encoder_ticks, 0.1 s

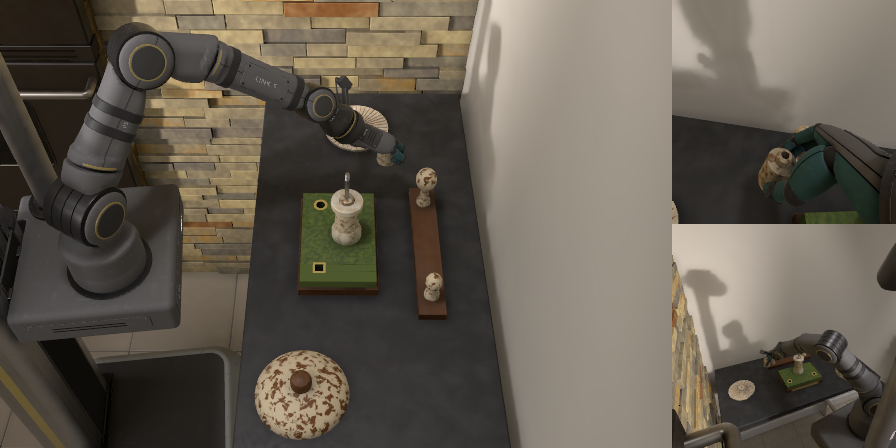R joints -53 36 -37 99 -7 12 79, 588 192 103, 25 37 -90, 83 -56 0, 29, tips 12 17 104, 21 58 105, 6 59 105. Torso joints 531. Base. Camera 383 -779 1134, 7 61 -79, 99 -11 0
1441,2463,1627,3173,1967,2183,2948,29,12,17,104,21,58,105,6,59,105,531,0,0,2048

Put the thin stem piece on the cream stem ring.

1584,2297,1759,3219,1953,2212,2763,14,15,45,96,18,43,101,5,46,101,531,0,0,2048
